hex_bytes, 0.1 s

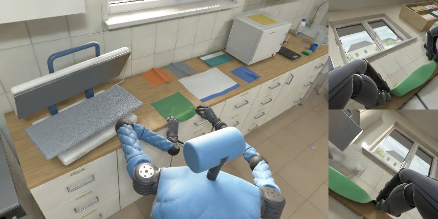R 325 1017 1141, -59 42 69, -28 -91 31, 0, tips 16 38 124, 24 52 125, 6 53 127, -13 48 121. L 156 1017 1024, -5 50 86, 4 87 -50, 0, tips 17 -36 124, 24 -51 125, 6 -50 123, -13 -47 121. Camera 1911, 7 67 74, 99 -10 0

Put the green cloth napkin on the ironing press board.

80085C7E8822802801FFF8008008008008008008008008008008008008017AE7DB7CD7F2805FFF8067EB7EC800800800800800800800800800
